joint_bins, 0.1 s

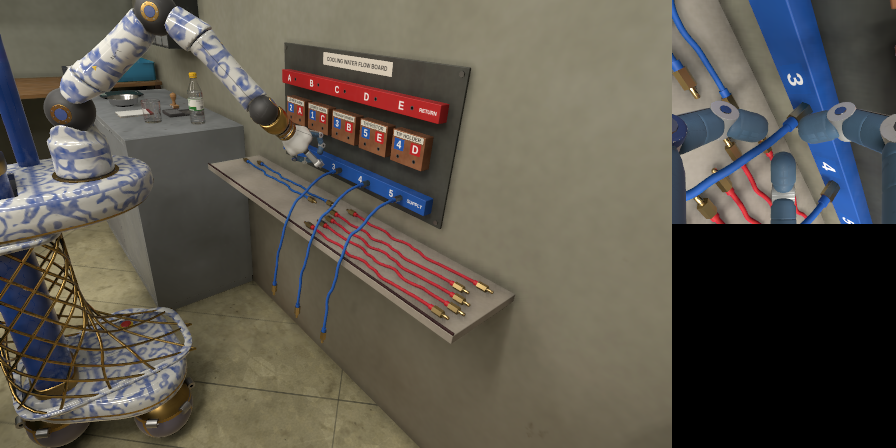R joints 31 41 -7 97 -88 -32 117, 647 -278 925, 75 4 -66, 44 -78 45, 24, tips 0 -21 133, 17 10 132, -18 10 132. Torso joints 514. Base. Camera -50 -1236 1314, 56 69 -46, 79 -61 4

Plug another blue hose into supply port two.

124 119 126 137 116 126 129 44 128 128 128 128 128 128 129 128 128 128 128 128 128
